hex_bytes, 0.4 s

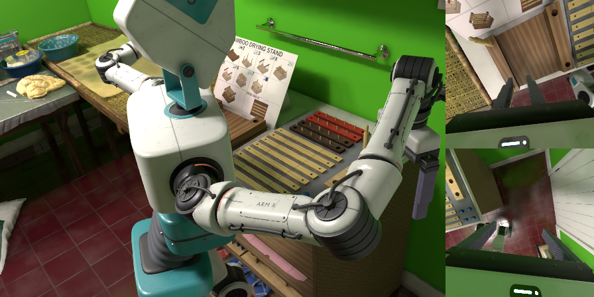R 283 604 670, 0 100 0, 24 0 -97, 128. L -224 728 1520, 0 100 0, 42 0 -91, 37. Base. Camera 923, -7 56 83, 99 13 0

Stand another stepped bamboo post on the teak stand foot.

800800800800800800000A98C0F7C18167F6819B62800800800
